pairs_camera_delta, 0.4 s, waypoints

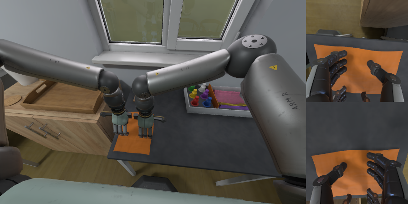R -32 150 582, 0 68 74, -10 73 -67, 49, tips 0 -34 145, 23 32 147, 0 33 147, -23 33 146. L -157 139 591, -1 68 73, 10 -73 68, 50, tips 0 35 145, 23 -33 147, 0 -33 147, -23 -33 147. Base. Head 5 48. Camera 569, 0 -67 -75

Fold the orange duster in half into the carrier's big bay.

R: position x=+1 y=+11 z=+12 rotation rx=+0.1 ry=+0.0 rz=+0.0 grip=+1 thumb thumb_x=+0 thumb_y=+0 thumb_z=+0 index index_x=+0 index_y=+1 index_z=+0 middle middle_x=+0 middle_y=+0 middle_z=+0 ring ring_x=+0 ring_y=+0 ring_z=+0 | L: position x=+1 y=+12 z=+12 rotation rx=+0.0 ry=+0.0 rz=-0.1 grip=+1 thumb thumb_x=+0 thumb_y=+0 thumb_z=+0 index index_x=+0 index_y=+0 index_z=+0 middle middle_x=+0 middle_y=+0 middle_z=+0 ring ring_x=+0 ring_y=+0 ring_z=+0 | base forward=+0 left=+0 turn_left=+0.0
